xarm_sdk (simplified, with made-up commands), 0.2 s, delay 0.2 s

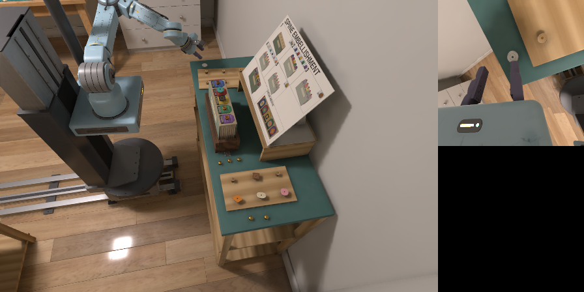R 491 254 874, 62 9 -78, -22 -93 -29, 41. Base. Camera 459 -832 1670, 8 55 -83, 99 -9 4
arm.set_servo_cartesian([491.4, 253.6, 873.8, -159.6, -34.2, -25.2])
arm.set_gripper_position(490)
base.move(0.0, 0.0, 0.0)

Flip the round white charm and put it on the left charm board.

arm.set_servo_cartesian([495.2, 248.5, 862.5, -173.1, -36.6, -5.0])
base.move(0.1, 0.0, 0.0)
